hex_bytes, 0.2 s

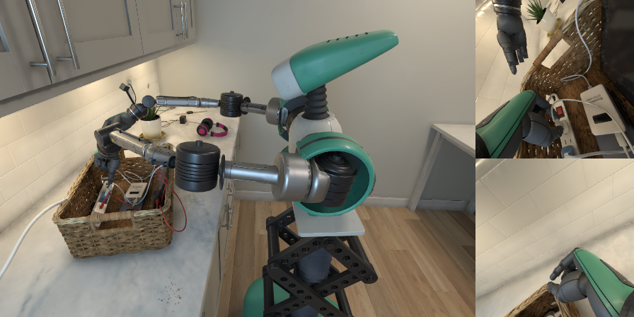R -504 402 914, -31 48 -82, -85 25 46, 0, tips 15 38 124, 16 56 125, 6 44 74, -10 40 66, -21 39 60. L -428 488 763, -24 96 -15, 38 -5 -92, 3, tips 15 -34 125, 16 -58 126, 7 -45 63, -10 -42 56, -22 -42 51. Base. Camera 1494, 0 47 88, 100 -1 0

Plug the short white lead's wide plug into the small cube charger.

800800800800800800FFF80080080080080080080080080080080080080080080080980D81185B7A5811FFF800800800800800800800800800800800800800800800800800800
